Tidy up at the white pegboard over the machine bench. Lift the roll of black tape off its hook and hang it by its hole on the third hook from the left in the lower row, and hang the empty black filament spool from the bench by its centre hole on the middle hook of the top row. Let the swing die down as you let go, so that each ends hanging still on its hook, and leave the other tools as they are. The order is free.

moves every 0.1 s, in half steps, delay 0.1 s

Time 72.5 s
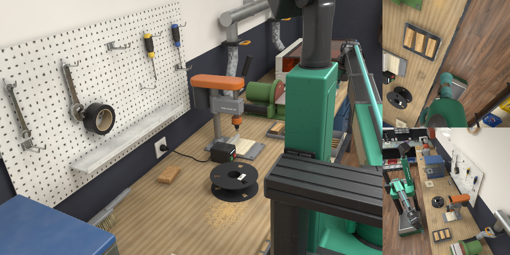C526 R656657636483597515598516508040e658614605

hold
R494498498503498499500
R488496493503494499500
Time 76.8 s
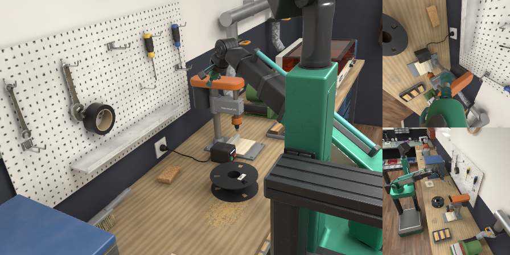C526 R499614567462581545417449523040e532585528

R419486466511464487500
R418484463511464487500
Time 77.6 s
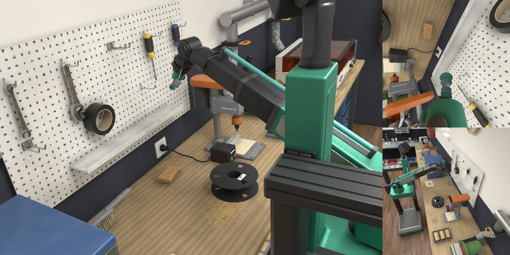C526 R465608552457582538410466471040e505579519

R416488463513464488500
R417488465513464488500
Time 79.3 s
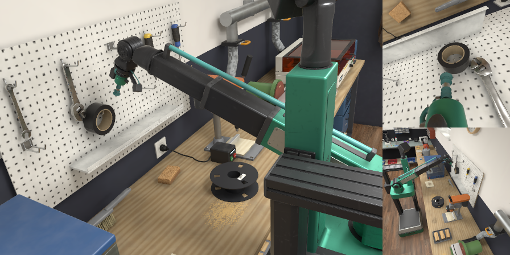C526 R423603534455585528444497417040e465572509

R485504505505480487500
R482504504505476485500
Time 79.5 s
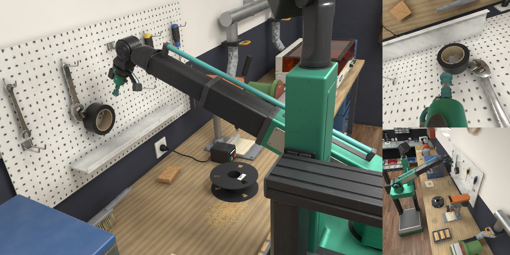C526 R422603534457586527449501414040e463571510

R482504504506476483500
R481504506506474483500
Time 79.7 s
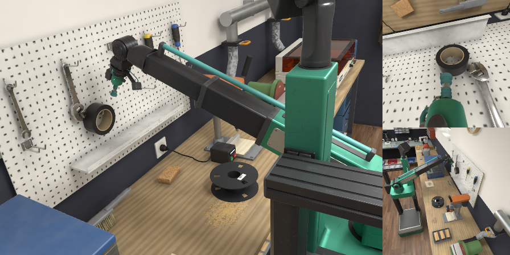C526 R419604535460588525458507409040e459571511

R481504506504474482500
R481504506504474482500
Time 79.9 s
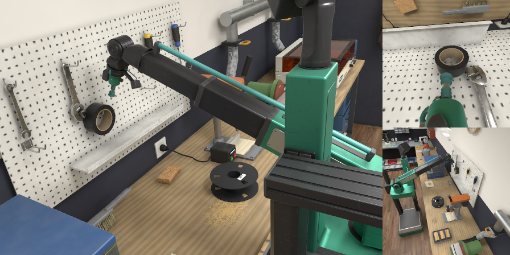C526 R418604535463590523466509407040e456570513

R482504504504474484500
R482504504504474484500
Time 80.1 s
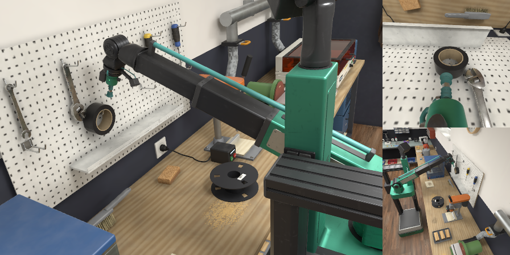C526 R416605536466592521475513404040e452570514

R481504506504472484500
R483504506504472484500
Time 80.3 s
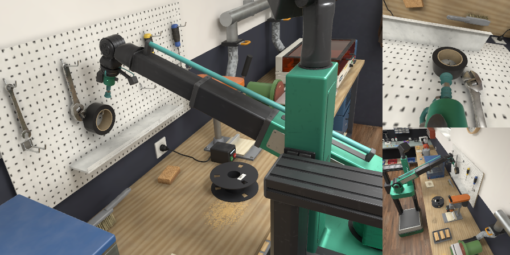C526 R414605536469593519485515402040e449569516

R483504506501474485500
R483504506501474485500
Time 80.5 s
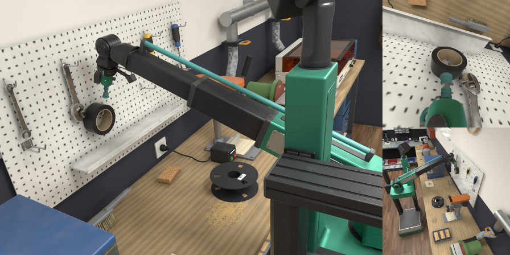C526 R412605537472595517495516401040e445569517

R481506506501472485500
R481506506500472487500
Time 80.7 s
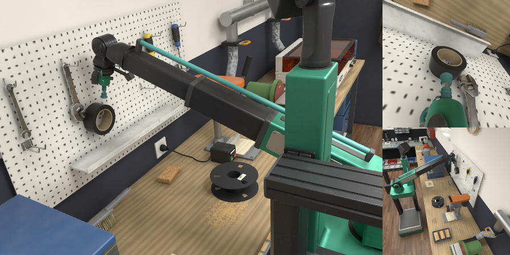C526 R409606538477596514509517402040e442569519

R481504506500472487500
R481504506500472487500
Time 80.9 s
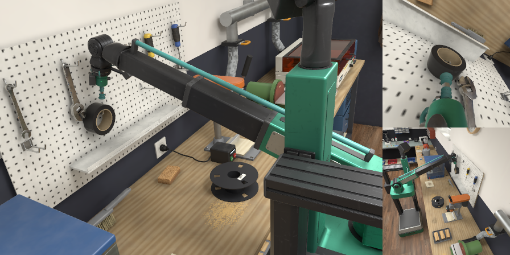C526 R407607538480597512519516403040e439569520

R482504504500472487500
R483508505500476489500
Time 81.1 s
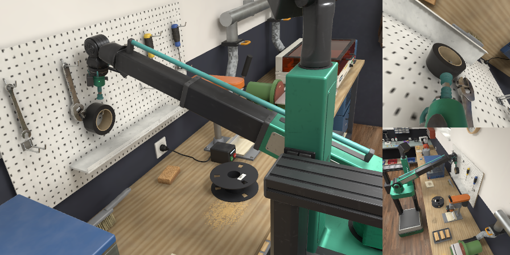C526 R406607538482598511527516405040e435569522

R487512506499480491460
R490522505498486493500
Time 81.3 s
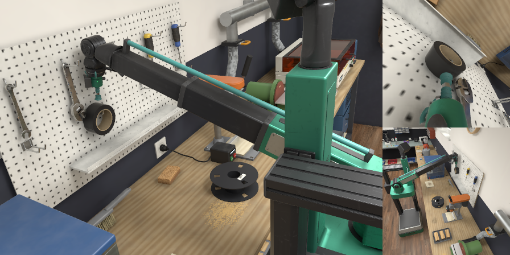C526 R404608539484598510534515407040e432569523

R490530505499492496500
R495530502
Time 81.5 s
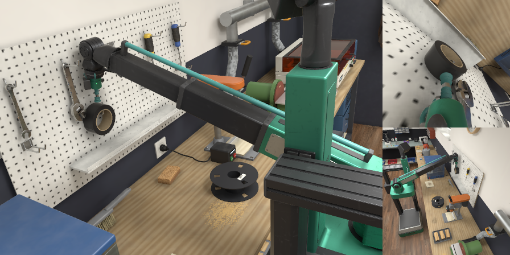C526 R403612540486599509538513409000e431572524

R497522501500498500500
R500510500
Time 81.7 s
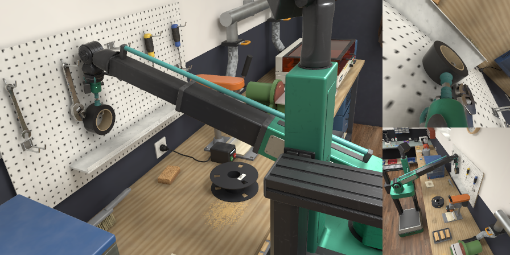C526 R403614540486599509538513409000e430574524

hold
R500504500
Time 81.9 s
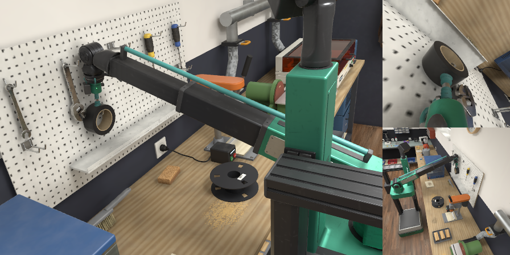C526 R403614540486599508539513409000e430574524

hold
hold
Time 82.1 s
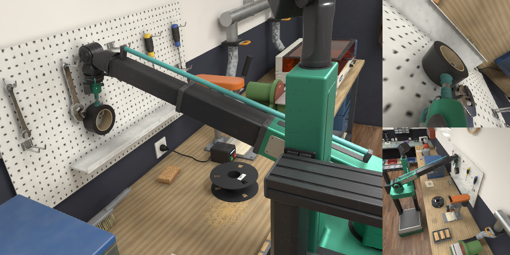C526 R403614540487599508539513409000e430574524

R507498505
R512492509
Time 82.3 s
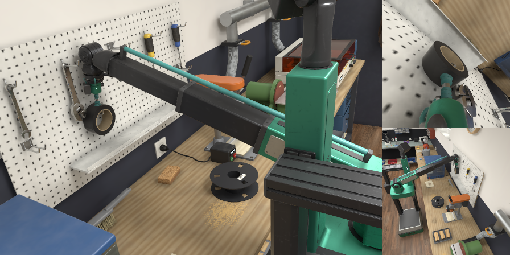C526 R403614540487599508539513409000e430574524

R517482511
R523474506
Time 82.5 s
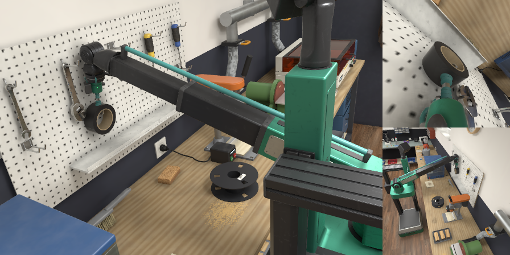C526 R405612541486599508539513409000e432573525

R529476496
R540482485
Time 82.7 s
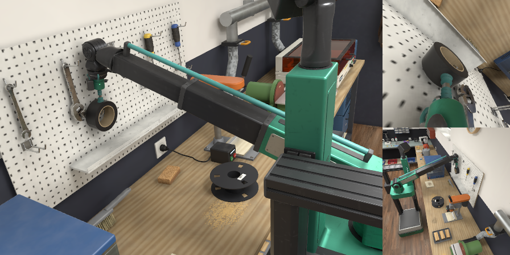C526 R407610541486599509539513409000e434571525

R555488471
R569492463
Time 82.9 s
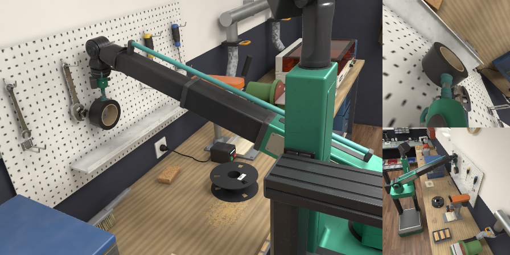C526 R414609538486599509539513409000e440570523

R571496462
R568498465
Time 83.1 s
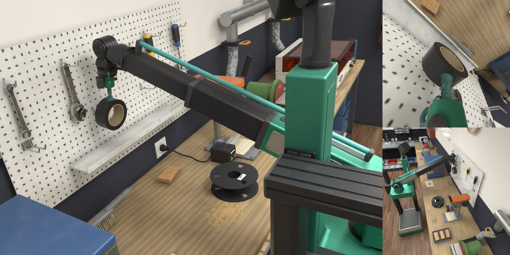C526 R422609534486599509539514409000e447570519

R550498474
R532498482
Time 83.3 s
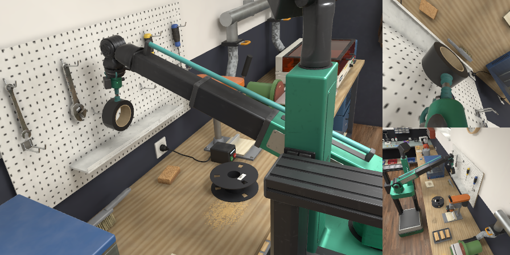C526 R426609532486599509539513409000e453571516

R514498492
hold
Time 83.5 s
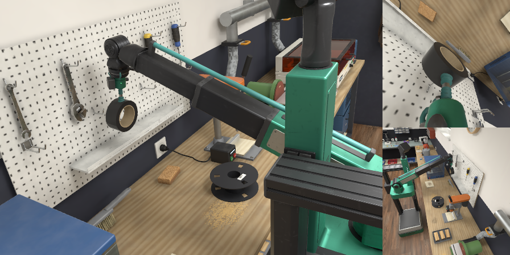C526 R428609531486599508539513409000e454571515

hold
R507498511
R517496523
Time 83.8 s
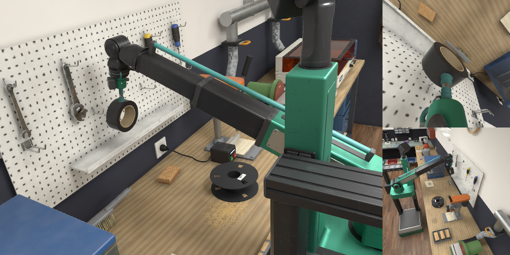C526 R428609532486599509539513409000e455571516

R534496547
R546496566
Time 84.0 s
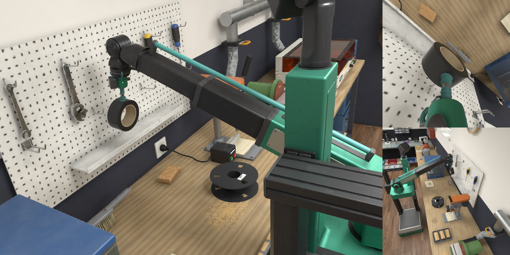C526 R430609534486599508539513409000e457570520

R557496583
R563494591
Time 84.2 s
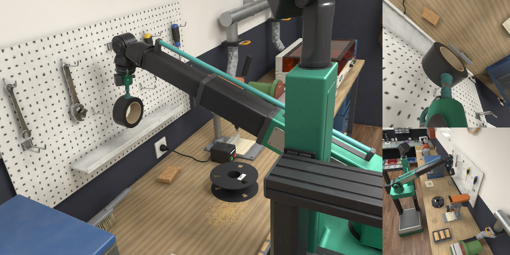C526 R436608544486599508539513409000e462570527

R564494594499500497500
R564494598498500495500
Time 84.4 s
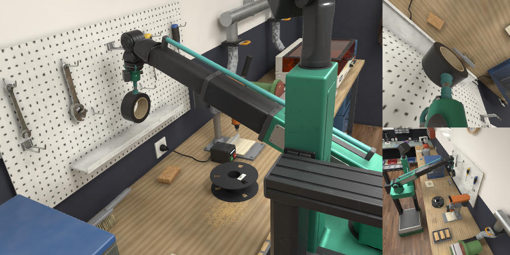C526 R443608554487599508539513409000e467570536

R560496599498500495500
R558496598496500492500
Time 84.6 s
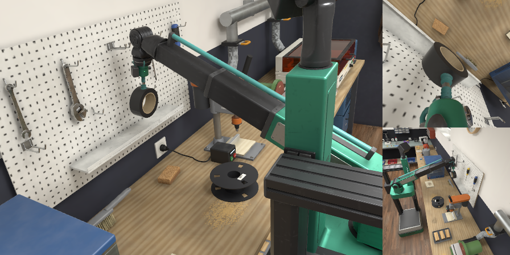C526 R449608564489599507539511409000e472569546

R553496594495500492500
R545496593495500492500
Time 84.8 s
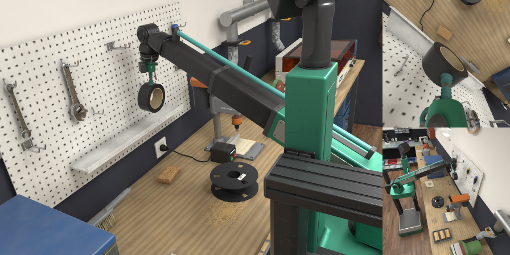C526 R453607572491599505539509408000e475569556

R523496583496500492500
R499496572498498493500
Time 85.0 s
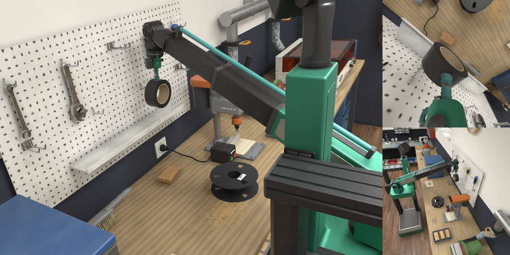C526 R457607583494600503539505408000e476568565

R470496559498498495500
R452498549
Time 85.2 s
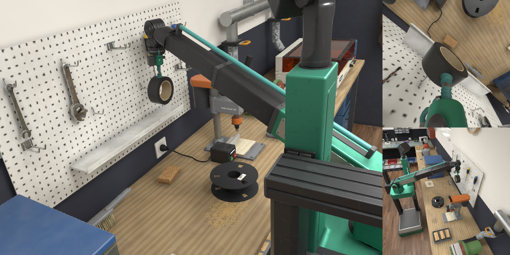C526 R454607590496600502540504409000e472568571

R445498540
R447502534
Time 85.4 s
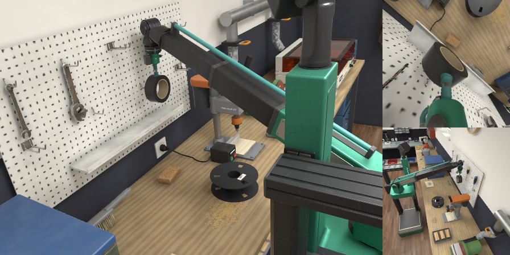C526 R450607593497600502540503409000e466567576

R461516524
R477530515
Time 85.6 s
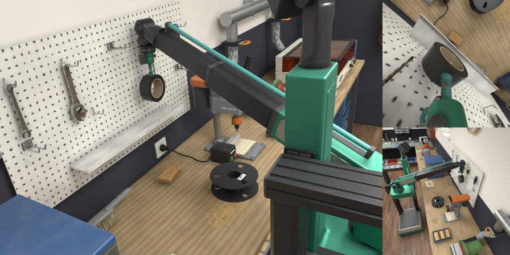C526 R445608596497600502540503409000e462568579

R492536505
R497530501
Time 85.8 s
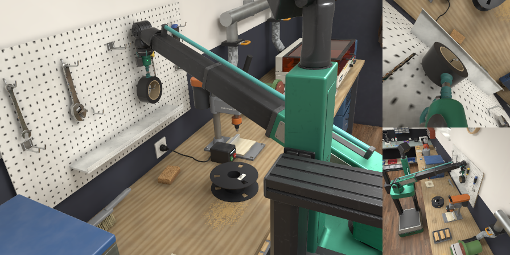C526 R443612598497600502540503409000e461572580

R501524498
R500518500
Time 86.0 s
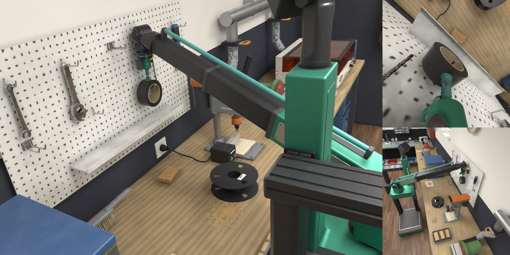C526 R443615598496600502540503409000e461575579

hold
hold
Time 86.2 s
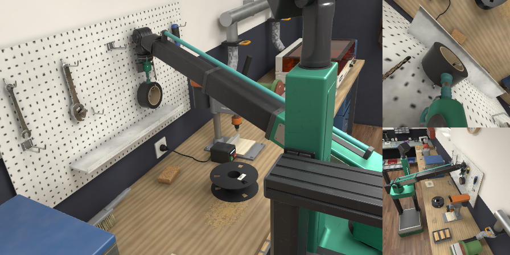C526 R443617598496600502540503409000e461576579

hold
hold
R501500498500500500530
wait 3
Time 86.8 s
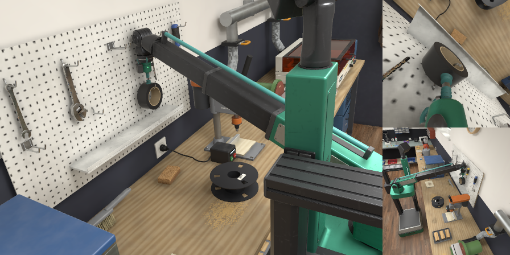C526 R443617598497600502540503409000e461576579

hold
hold
hold
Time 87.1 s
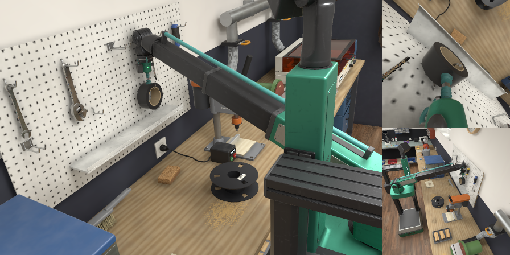C526 R443617598497600502540503409000e461576579

hold
hold
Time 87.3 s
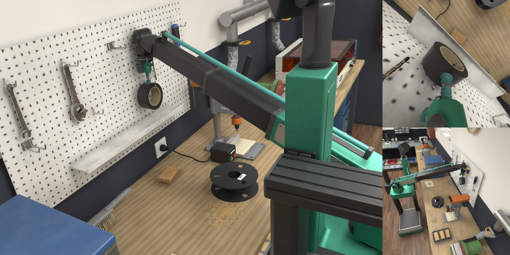C526 R443617598497600502540503409040e461576579

hold
hold
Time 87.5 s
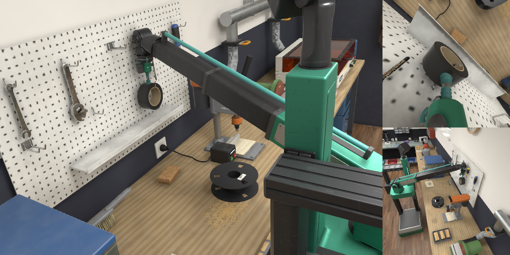C526 R443617597496600502540503409040e461576579

hold
R500496500
R503486499
R505476498501500503500
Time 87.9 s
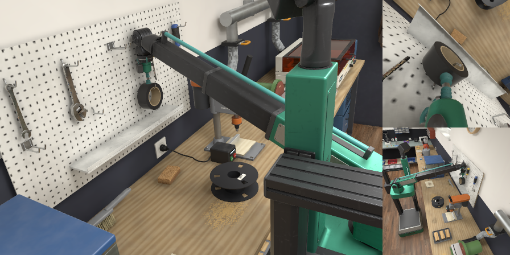C526 R443616597496600502540503409040e461575579

R515474493504500508500
R528480487509500512500
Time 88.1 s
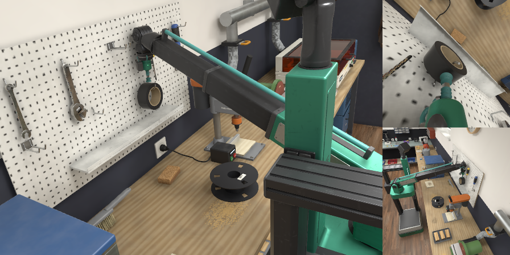C526 R445612597493600504540506409040e463573578

R547488477514500520500
R562492470518500528500
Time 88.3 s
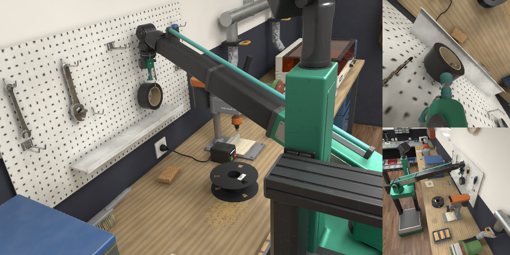C526 R450611594486599509539514409040e470572574

R567496467517500530500
R564498470518500528500
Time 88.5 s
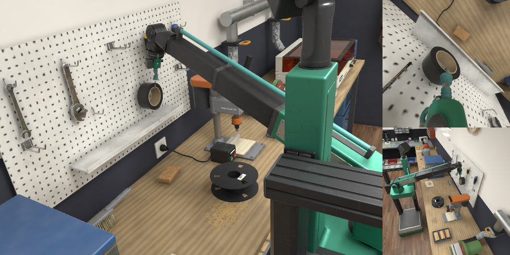C526 R455611592477597513538521410040e482573568

R544500478514500520500
R531498486510500514500
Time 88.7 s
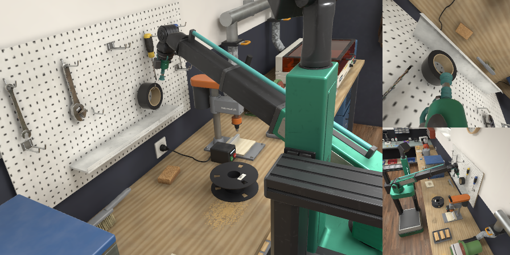C526 R460611589470594518536529411040e490575563

R513498494
hold
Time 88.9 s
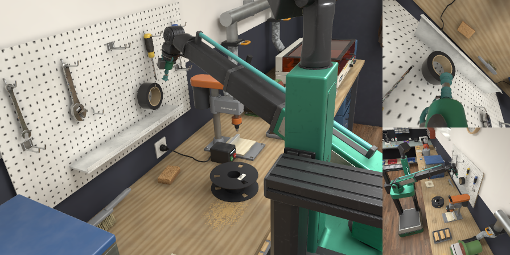C526 R462611588467592520535532412040e493575561

hold
R500500500
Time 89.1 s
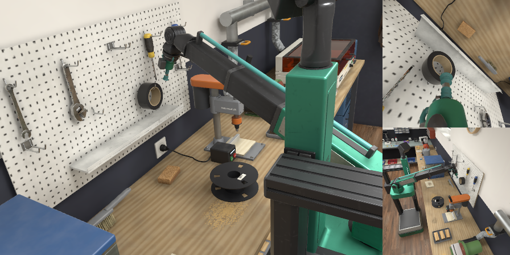C526 R462611589467592520535532412040e493575561

R503500499500502500500
R510508495499504502500
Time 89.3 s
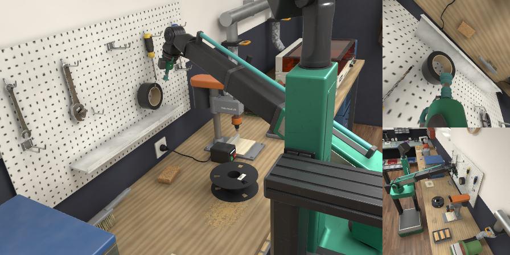C526 R462611588467592520534532412040e493575561

R519520488499508504500
R536540477497514508500
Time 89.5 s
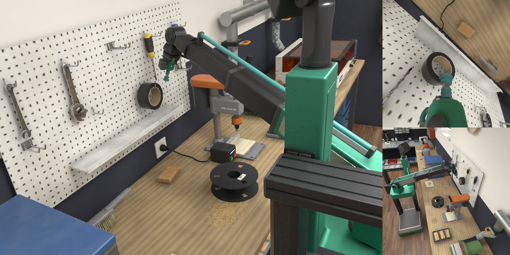C526 R465614587466592521531532410040e495577560

R551556465497522514500
R564570458496526516500
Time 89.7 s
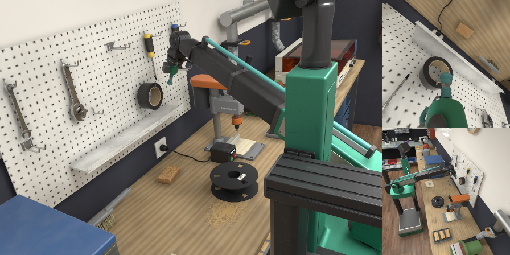C526 R470620583463590523521532408040e501583556

R570578455495528515500
R569582457491530514500
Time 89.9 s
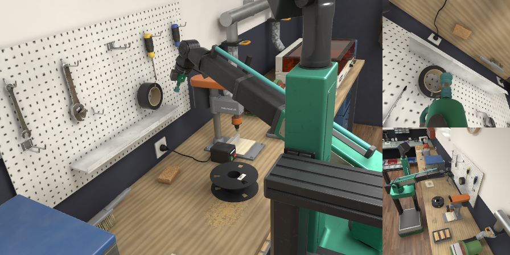C526 R478628579461589524510530405040e509591550

R566584458489530513500
R564588458486530508500
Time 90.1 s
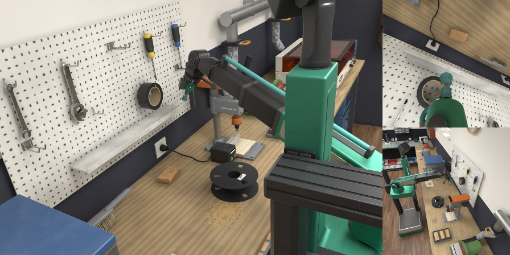C526 R485637575460588525499526404040e517599545

R564592458485530505500
R559590462482530502500
